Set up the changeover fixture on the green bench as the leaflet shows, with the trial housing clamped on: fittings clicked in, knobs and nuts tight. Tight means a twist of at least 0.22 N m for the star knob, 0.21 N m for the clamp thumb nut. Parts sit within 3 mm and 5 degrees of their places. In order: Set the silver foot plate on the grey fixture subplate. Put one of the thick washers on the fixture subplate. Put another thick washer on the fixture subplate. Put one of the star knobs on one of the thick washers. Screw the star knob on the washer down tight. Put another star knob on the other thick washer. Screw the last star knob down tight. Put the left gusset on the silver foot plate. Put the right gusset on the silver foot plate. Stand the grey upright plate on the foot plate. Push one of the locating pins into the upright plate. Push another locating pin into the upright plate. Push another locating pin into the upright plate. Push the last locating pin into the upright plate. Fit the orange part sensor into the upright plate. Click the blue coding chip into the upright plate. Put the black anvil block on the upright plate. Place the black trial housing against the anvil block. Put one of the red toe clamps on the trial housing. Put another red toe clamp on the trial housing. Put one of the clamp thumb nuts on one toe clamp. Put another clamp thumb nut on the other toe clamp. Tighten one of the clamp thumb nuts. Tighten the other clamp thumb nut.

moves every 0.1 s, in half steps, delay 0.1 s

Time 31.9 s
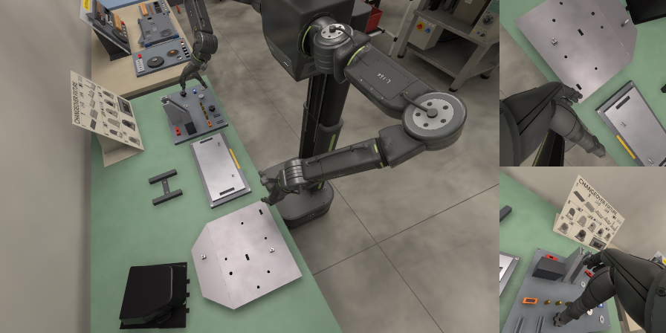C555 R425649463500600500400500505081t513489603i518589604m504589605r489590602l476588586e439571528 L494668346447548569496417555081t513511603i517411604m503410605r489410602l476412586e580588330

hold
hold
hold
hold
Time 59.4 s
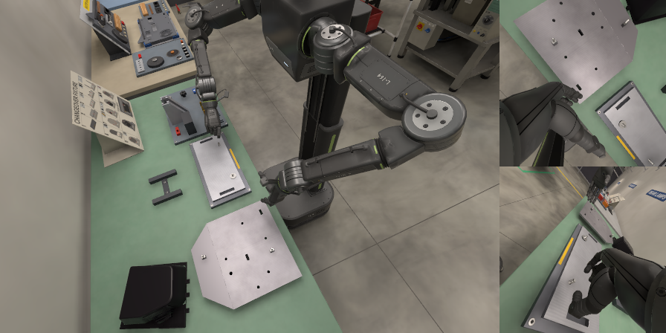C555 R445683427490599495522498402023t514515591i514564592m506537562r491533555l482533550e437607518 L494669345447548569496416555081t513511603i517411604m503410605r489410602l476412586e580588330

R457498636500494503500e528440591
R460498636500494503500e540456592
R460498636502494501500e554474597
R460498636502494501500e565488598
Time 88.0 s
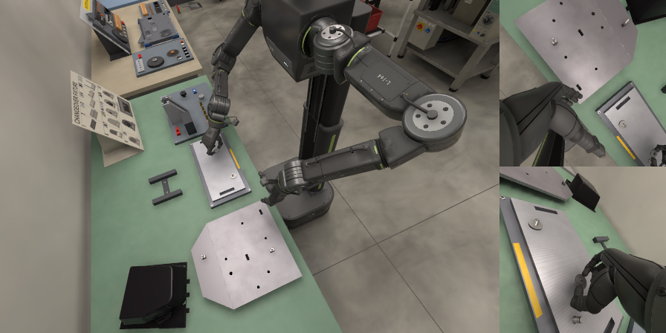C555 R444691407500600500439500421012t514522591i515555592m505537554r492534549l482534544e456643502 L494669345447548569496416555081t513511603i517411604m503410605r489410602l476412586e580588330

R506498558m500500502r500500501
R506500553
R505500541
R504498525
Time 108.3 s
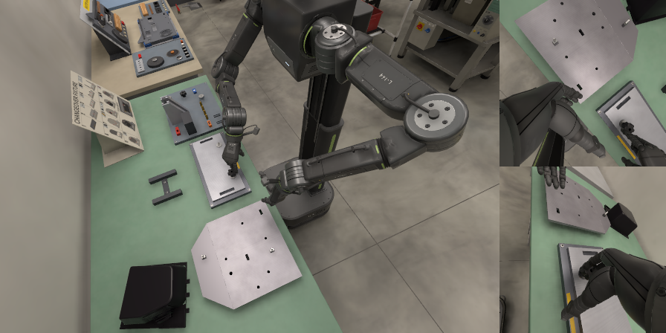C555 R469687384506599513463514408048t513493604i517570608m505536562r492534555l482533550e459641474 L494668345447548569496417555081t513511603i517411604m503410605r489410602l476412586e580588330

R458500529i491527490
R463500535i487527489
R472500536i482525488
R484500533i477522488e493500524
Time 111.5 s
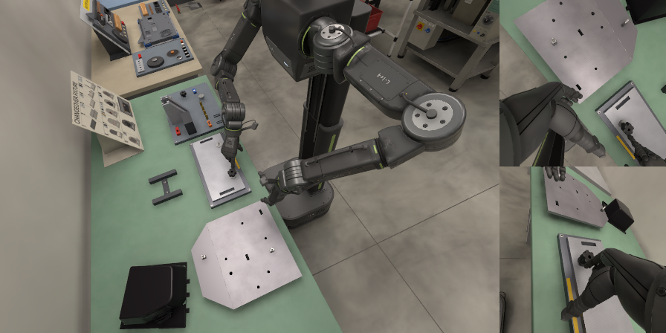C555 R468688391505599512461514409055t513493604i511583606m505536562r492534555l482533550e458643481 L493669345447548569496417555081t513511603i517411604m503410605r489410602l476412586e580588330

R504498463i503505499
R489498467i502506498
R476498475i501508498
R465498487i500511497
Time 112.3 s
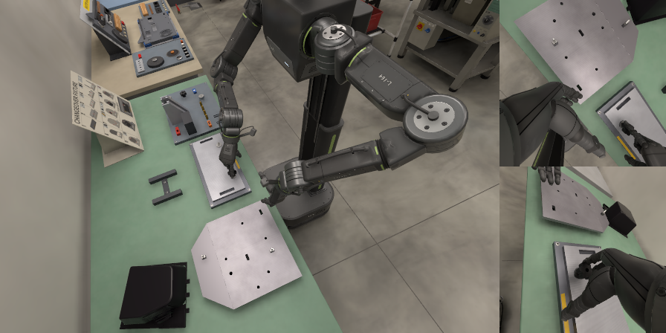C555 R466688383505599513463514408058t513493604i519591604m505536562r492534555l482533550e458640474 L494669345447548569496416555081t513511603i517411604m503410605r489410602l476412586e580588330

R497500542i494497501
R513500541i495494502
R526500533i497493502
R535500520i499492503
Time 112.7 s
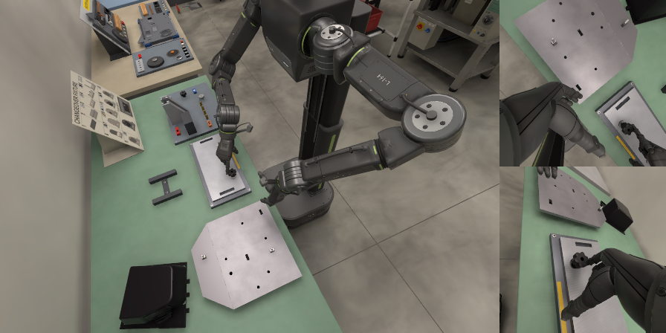C555 R463688389505599512462513409059t513493604i511593602m505536562r492534555l482533550e456641480 L493669345447548569496417555081t513511603i517411604m503410605r489410602l476412586e580588330

R537500504i501492503
R537500489i503493502
R529500476i503495502
R519500469i504499501
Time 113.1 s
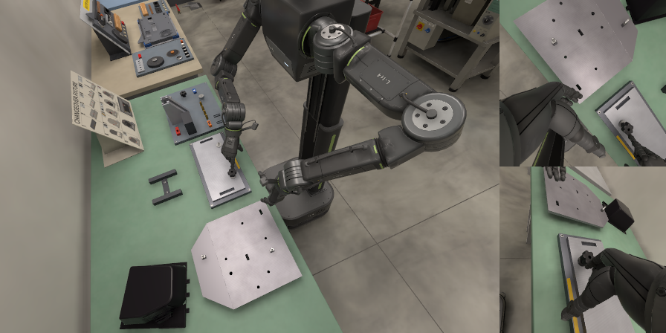C555 R468688391505599512461513409054t513493604i509583605m505536562r492534555l482533550e458643481 L493669345447548569496417555081t513511603i517411604m503410605r489410602l476412586e580588330

R504500466i504503500
R489498467i503506499
R476498475i502509498
R466498486i501513497
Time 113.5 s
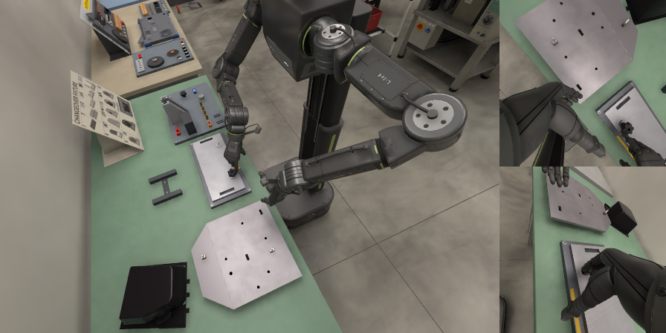C555 R470688385505599513462514409051t513493604i514575608m505536562r492534555l482533550e460642475 L494669345447548569496417555081t513511603i517411604m503410605r489410602l476412586e580588330

R460500498i499518495e484486498
R456500510i497522494
R457500523i493526492
R460500533i490528491
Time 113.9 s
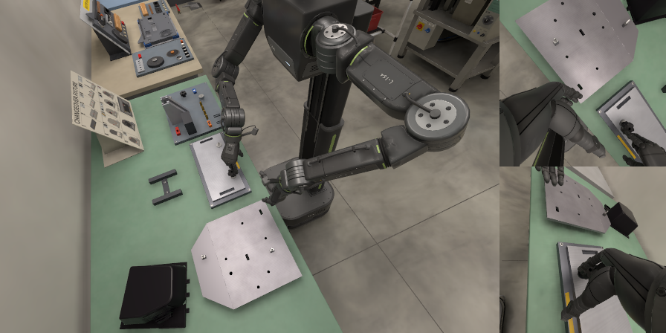C555 R468688384506599513464514408048t513493604i521570609m505536562r492534555l482533550e458641474 L495668345446548569496417555081t513511603i517411604m503410605r489410602l476412586e580588330

R466500537i486527489
R479500537i481524489
R492500529i475519489
R504500518i469513491
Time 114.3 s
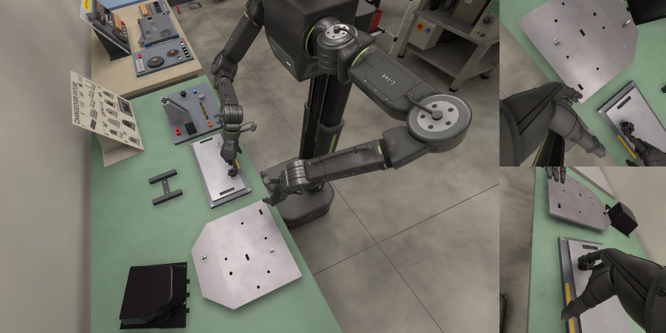C555 R467688389506599513466514407057t513493604i532588604m505536562r492534555l482533550e457641480 L495668345446548569496417555081t513511603i517411604m503410605r489410602l476412586e580588330

R513498506i466507493
R517498493i464502494
R513498482i467498495
R504498473i472496496
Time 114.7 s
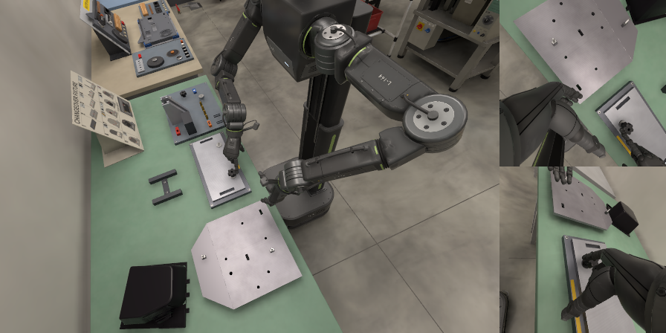C555 R470688390506599513465514407061t513493604i523596601m505536562r492534555l482533550e458642480 L494669345447548569496417555081t513511603i517411604m503410605r489410602l476412586e580588330

R490498469i479497496
R475500470
R463502476i488505495
R453502486i488509494
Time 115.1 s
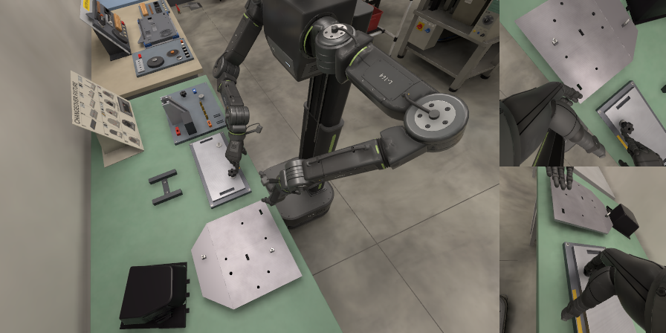C555 R472688385506599513464514408053t513493604i509581606m505536562r492534555l482533550e460642475 L494668345447548569496417555081t513511603i517411604m503410605r489410602l476412586e580588330

R450498491t500506500i499505498
R451492490t500512500i502501498
R455482488t500512500i500503497
R464472489498506503500t500511500i497506497
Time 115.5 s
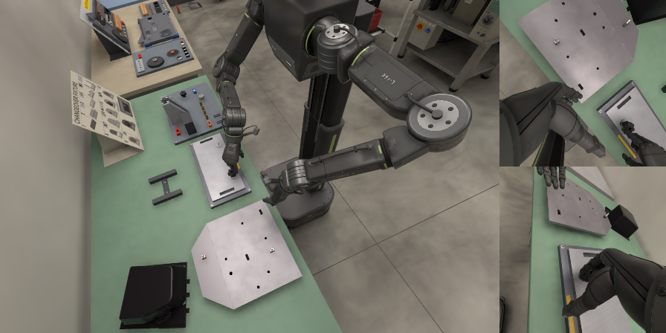C555 R469687383506599512465514407040t513499605i516567608m505536562r492534555l482533550e459641474 L495668345446548569496417555081t513511603i517411604m503410605r489410602l476412586e580588330

R468466487491506506500t500509500i495505498
R468470480483506510500i493506499e491490499
R471486482480506511500i493505499
R488500482481504509500i498500500
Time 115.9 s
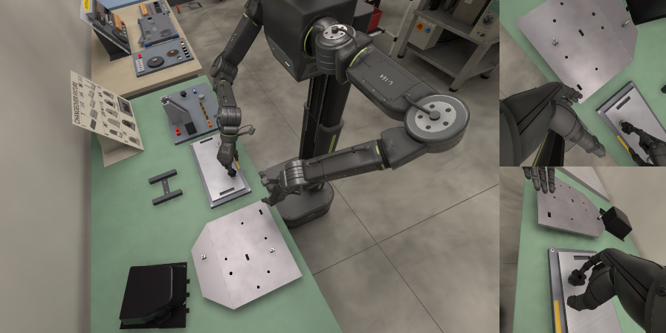C555 R464683380504599509463510408028t513511605i514567605m505536562r492534555l482533550e458639473 L494668345447548569496417555081t513511603i517411604m503410605r489410602l476412586e580588330

R498502489485502507500i500499500
hold
hold
hold
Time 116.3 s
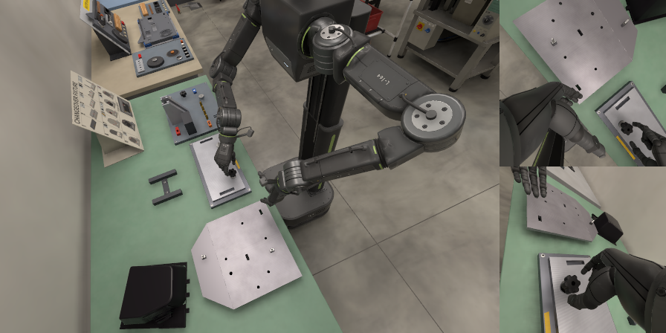C555 R463684377501600501461501408027t513512605i512567605m505536562r492534555l482533550e458640473 L493669345447548569496417555081t513511603i517411604m503410605r489410602l476412586e580588330

hold
hold
R502498501
hold
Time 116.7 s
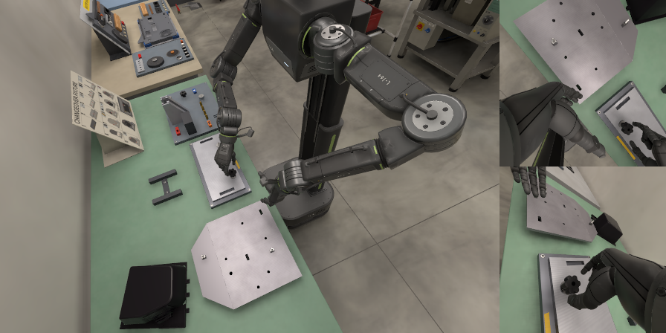C555 R462684377500600500461500408027t513512605i513567605m505536562r492534555l482533550e458640473 L493669345447548569496417555081t513511603i517411604m503410605r489410602l476412586e580588330

hold
hold
hold
R501498506503506500500t500497500i500503500
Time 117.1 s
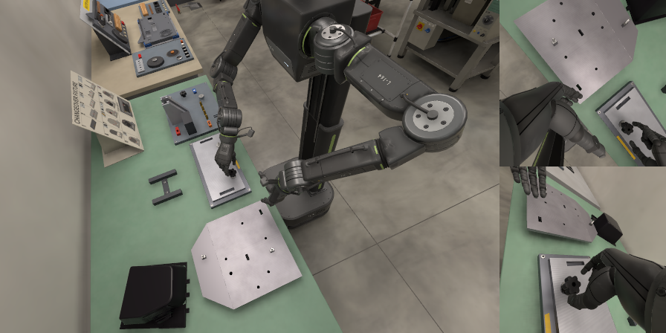C555 R463684377500600500461500408027t513512605i513567605m505536562r492534555l482533550e458640473 L494669345447548569496417555081t513511603i517411604m503410605r489410602l476412586e580588330

R503498507504514498500t500491500i500509500
R505498506507524497500t500486500i500514500
R507498507509532494500t500484500i500515500
R510498510512538494500e511496474
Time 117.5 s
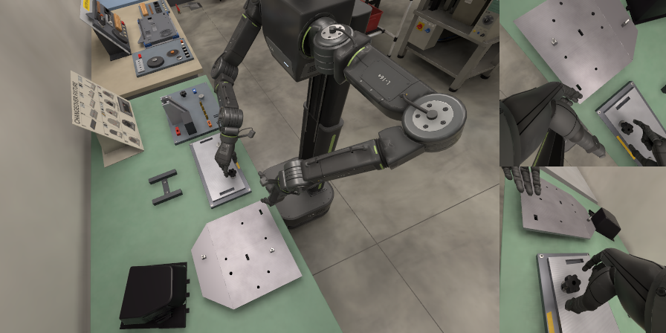C555 R463684377502600503453503412043t513501605i512578605m505536562r492534555l482533550e459641472 L494669345447548569496417555081t513511603i517411604m503410605r489410602l476412586e580588330

R509498511513540492500e501486471
R507498510512536494500i500501500e491478471
R506500509509530494500e489476475
R504506508505520496500e488480482
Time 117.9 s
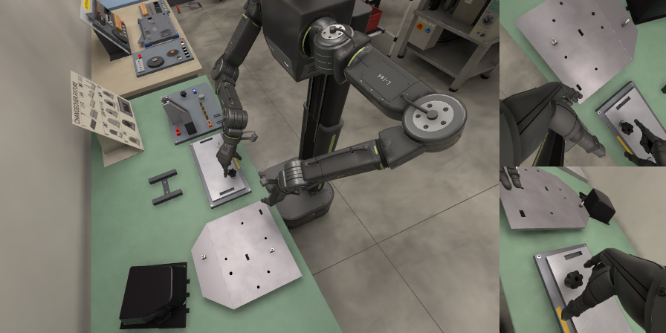C555 R464684379507599508436511424055t513493604i512585605m505536562r492534555l482533550e460640468 L494669345447548569496417555081t513511603i517411604m503410605r489410602l476412586e580588330

R504512508504512498500e491484489
R505516506e493490493
R505516506e493492495
R509512509e492492497
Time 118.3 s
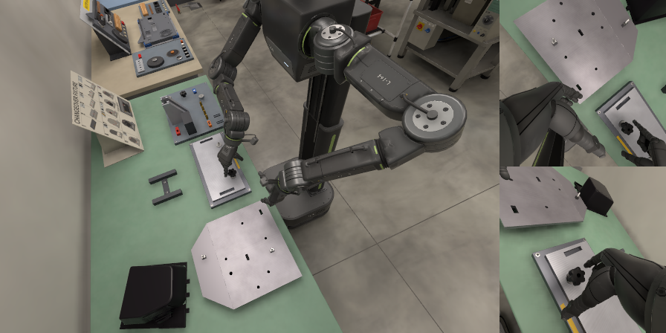C555 R465686380509599510431514429055t513493604i512585605m505536562r492534555l482533550e459637466 L494669345447548569496417555081t513511603i517411604m503410605r489410602l476412586e580588330

R509508511e490490500
R511504513e490488500
R510502514e487486501
R502500521e480482508
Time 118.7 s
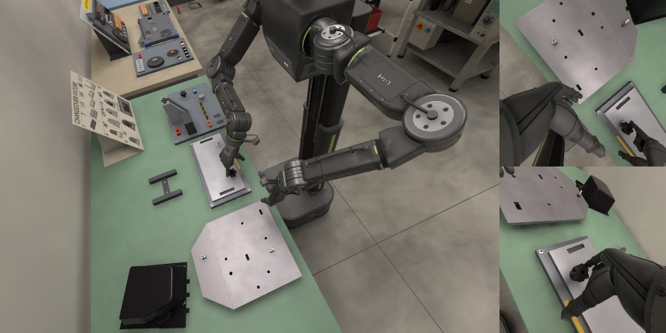C555 R467687381509599510431514429055t513493604i512586605m505536562r492534555l482533550e457635467 L494669345447548569496417555081t513511603i517411604m503410605r489410602l476412586e580588330

R498500530e471476514
R499500539i500497501e467472518
R508500540i499495502e468470514
R519500536e474470506
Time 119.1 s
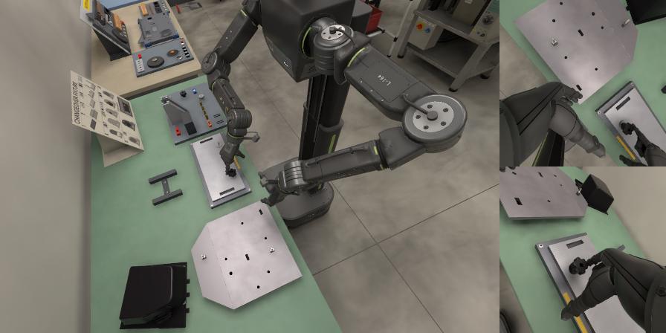C555 R466688385509599510431513429057t513493604i513589604m505536562r492534555l482533550e453632469 L493669345447548569496416555081t513511603i517411604m503410605r489410602l476412586e580588330

R529500525i499494502e482474494
R536500511i500494502e494482484
R538500498i501494502e501484474
R533498484i502495502
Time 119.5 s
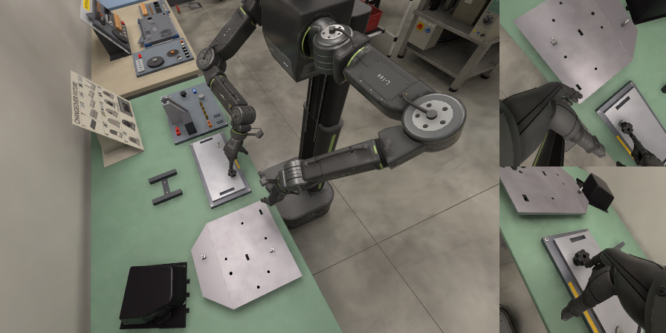C555 R470688389509599510430513429055t513493604i510585605m505536562r492534555l482533550e449628469 L493669345447548569496417555081t513511603i517411604m503410605r489410602l476412586e580588330

R524498473i503497501e519502469
R512498466i503500500e521506473
R498498464i503503500
R482498470i502507499
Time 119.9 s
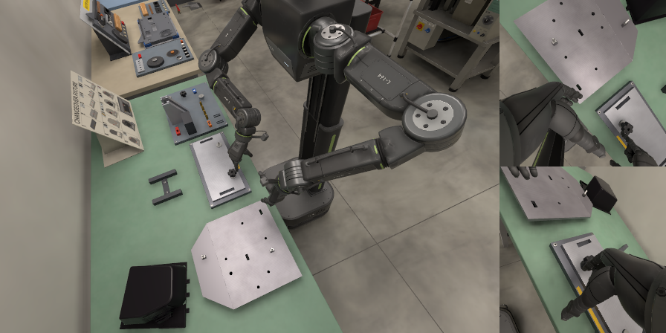C555 R474688385509599510431514429051t513493604i513576607m505536562r492534555l482533550e452627464 L494669345447548569496417555081t513511603i517411604m503410605r489410602l476412586e580588330

R471498479i501510498
R463498493i500512497
R459498505i500516496
R459500520i498519495
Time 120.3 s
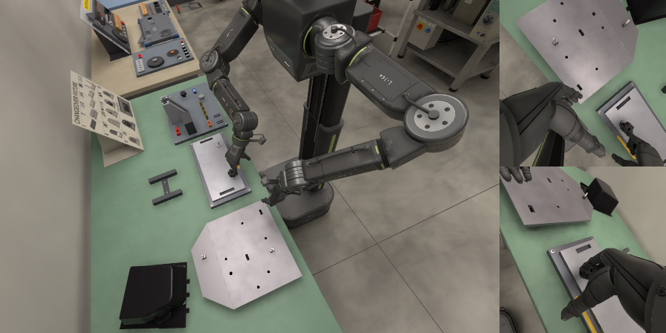C555 R472688381510599510432514428049t513493604i518573608m505536562r492534555l482533550e453627462 L494669345447548569496417555081t513511603i517411604m503410605r489410602l476412586e580588330

R461500534i494519494
R480500542i492509496
R500498542i494502498
R521498532i494498500
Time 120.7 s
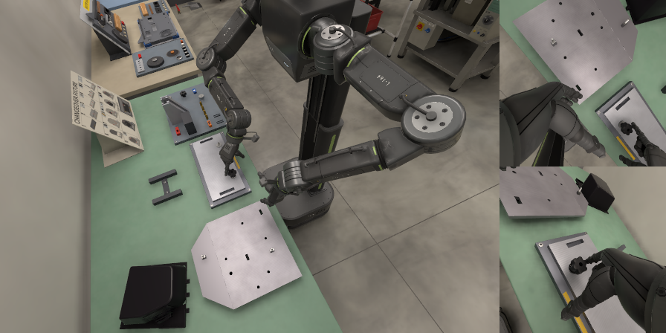C555 R466688385510599510431514429060t513493604i514595602m505536562r492534555l482533550e450626467 L493669345447549569496417555081t513511603i517411604m503410605r489410602l476412586e580588330

R534498522i499493503
R536500508i501492503e506502492
R536500498i503490505e505494479
R533500484i505490504e510494468
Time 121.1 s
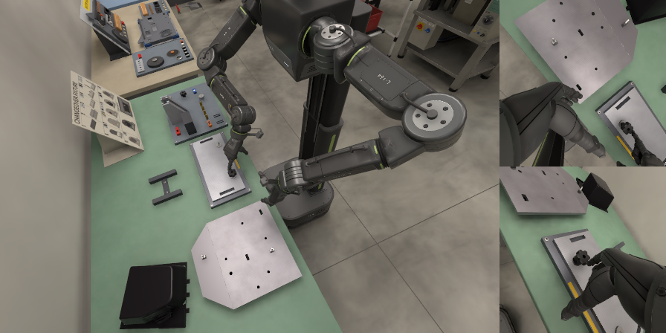C555 R470688389509599510430513430058t513493604i508590602m505536562r492534555l482533550e449628469 L494669345447548569496417555081t513511603i517411604m503410605r489410602l476412586e580588330

R527500472i506493503e519506469
R513500465e527518475
R501500464i505502500e529526484
R484500471i503506499e525524493
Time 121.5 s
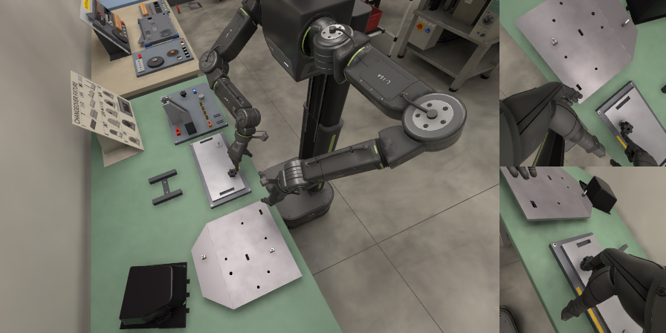C555 R474688384509599510430514430051t513493604i513576607m505536562r492534555l482533550e452628465 L494669345447548569496417555081t513511603i517411604m503410605r489410602l476412586e580588330

R473498479t500503500i500506498e515514496
R476492483t500509500i498501498
R483484483t500512500i497499497
R483472486498502503500t500511500i497499498
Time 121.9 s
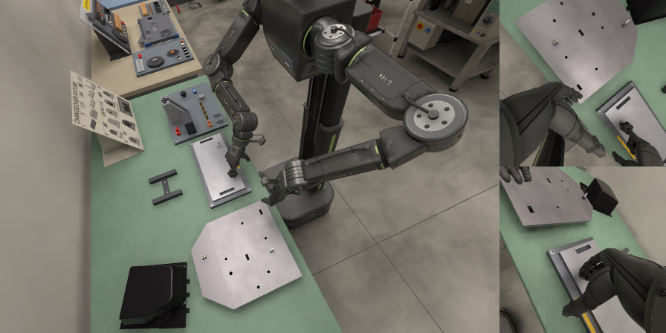C555 R472688380510599510431514429041t513499605i516568607m505536562r492534555l482533550e455631463 L494669345447548569496417555081t513511603i517411604m503410605r489410602l476412586e580588330

R481466492494502505500t500511500
R473474496490500510500t500504500i498500500
R466488496485500514500t500503500
R466498496485500514500t500503500i500495500
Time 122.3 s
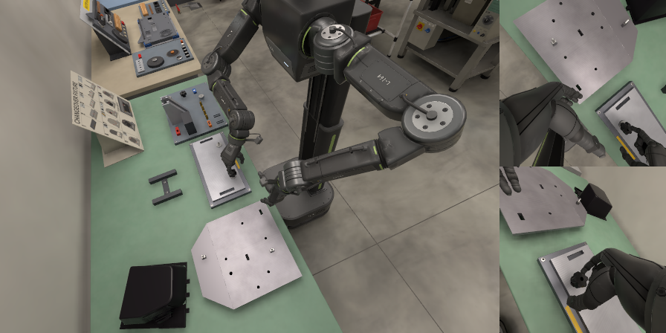C555 R467683378506600507430509429030t513510605i513568605m505536562r492534555l482533550e454629463 L493669345447548569496417555081t513511603i517411604m503410605r489410602l476412586e580588330

R470502498486500512500t501519497i502481496m500500498r500500498l500500498
Rt500503500i500498500m499500500r499500500l501500500
R492502501t499497500i499506500m500500501r500500501
Rr500500501l500500501
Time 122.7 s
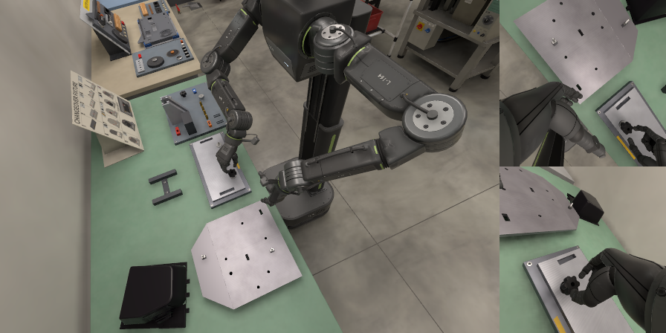C555 R463684377500600500430500428016t513519604i514558605m505536561r491534555l482533550e453629465 L494669345447548569496417555081t513511603i517411604m503410605r489410602l476412586e580588330

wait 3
R500498503
hold
hold
R500498503500494500500t500501500i500499500
R500500503500484500500
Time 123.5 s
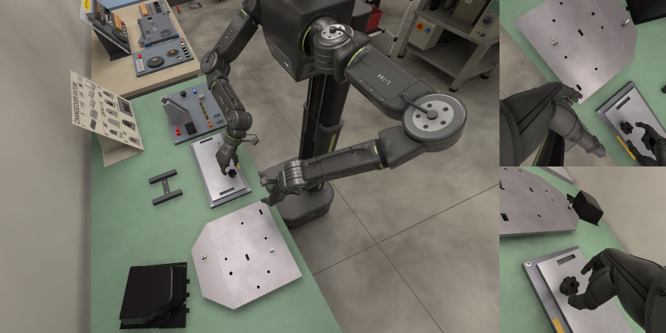C555 R462684377500600500430500428027t512512604i513567605m505536563r492534556l482533550e453630465 L494669345447548569496417555081t513511603i517411604m503410605r489410602l476412586e580588330

R503502502499472502500
R503502502499462502500e480482511
R503502502500456500500
R500502503500454500500
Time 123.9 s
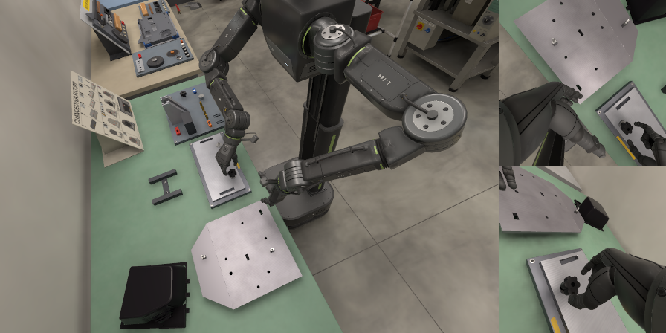C555 R463684377499600500440500420026t512513604i513566605m505536563r492534556l482533550e451628467 L494669345447548569496417555081t513511603i517411604m503410605r489410602l476412586e580588330

R500504503500454500500
R500504503500454500500
R502504501498452499500
R502504501500454500500
